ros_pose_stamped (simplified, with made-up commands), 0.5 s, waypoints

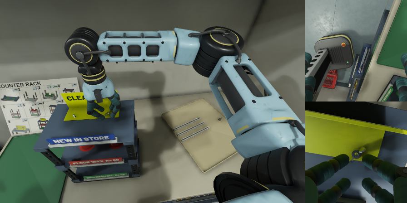R 472 -79 1222, 0 0 -100, -27 -96 0, 16, tips 19 -16 131, 19 16 131, -19 16 131, -19 -16 131. L 332 402 1121, -1 -9 -100, 99 -17 0, 112, tips 19 66 131, 19 -66 131, -19 -66 131, -19 66 131. Base. Head -32 44. Camera 123 -42 1577, 61 -38 -70, -53 -85 0
right_pose: {position: {x: 0.4724, y: -0.0789, z: 1.2222}, orientation: {x: 0.991, y: -0.136, z: 0.001, w: 0.001}}
right_gripper: {position: 0.0159}
right_thumb: {thumb_x: 0.0190, thumb_y: -0.0164, thumb_z: 0.1312}
right_index: {index_x: 0.0186, index_y: 0.0157, index_z: 0.1310}
right_middle: {middle_x: -0.0186, middle_y: 0.0157, middle_z: 0.1309}
right_ring: {ring_x: -0.0186, ring_y: -0.0160, ring_z: 0.1310}
left_pose: {position: {x: 0.3324, y: 0.4019, z: 1.1207}, orientation: {x: 0.764, y: 0.644, z: -0.035, w: 0.030}}
left_gripper: {position: 0.1117}
left_thumb: {thumb_x: 0.0188, thumb_y: 0.0664, thumb_z: 0.1309}
left_index: {index_x: 0.0186, index_y: -0.0659, index_z: 0.1307}
left_middle: {middle_x: -0.0186, middle_y: -0.0660, middle_z: 0.1309}
left_ring: {ring_x: -0.0186, ring_y: 0.0657, ring_z: 0.1308}
base: {forward: 0.0000, left: 0.0000, turn_left: 0.000}
head: {pan: -0.557, tilt: 0.770}

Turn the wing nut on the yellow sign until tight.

right_pose: {position: {x: 0.4776, y: -0.1010, z: 1.2182}, orientation: {x: 0.870, y: 0.484, z: 0.053, w: 0.078}}
right_gripper: {position: 0.0156}
right_thumb: {thumb_x: 0.0187, thumb_y: -0.0161, thumb_z: 0.1308}
right_index: {index_x: 0.0186, index_y: 0.0155, index_z: 0.1313}
right_middle: {middle_x: -0.0186, middle_y: 0.0156, middle_z: 0.1308}
right_ring: {ring_x: -0.0186, ring_y: -0.0157, ring_z: 0.1309}
left_pose: {position: {x: 0.3328, y: 0.4013, z: 1.1207}, orientation: {x: 0.764, y: 0.644, z: -0.035, w: 0.026}}
left_thumb: {thumb_x: 0.0188, thumb_y: 0.0662, thumb_z: 0.1310}
left_index: {index_x: 0.0186, index_y: -0.0660, index_z: 0.1306}
left_middle: {middle_x: -0.0186, middle_y: -0.0669, middle_z: 0.1313}
left_ring: {ring_x: -0.0186, ring_y: 0.0658, ring_z: 0.1307}
base: {forward: -0.0001, left: -0.0006, turn_left: 0.001}
